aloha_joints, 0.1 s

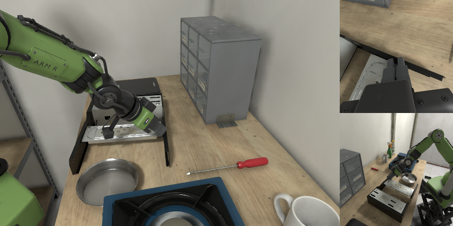R joints -46 42 33 106 17 -5 -12, 230 509 939, 21 61 -77, 94 -33 -1, 7. Torso joints 193. Camera 563 84 1335, -48 69 -54, 83 56 -2
[-0.807, 0.737, 0.578, 1.844, 0.295, -0.088, -0.202, 0.08, 0.193]

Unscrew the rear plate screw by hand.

[-0.809, 0.738, 0.575, 1.844, 0.299, -0.093, -0.201, 0.00, 0.193]
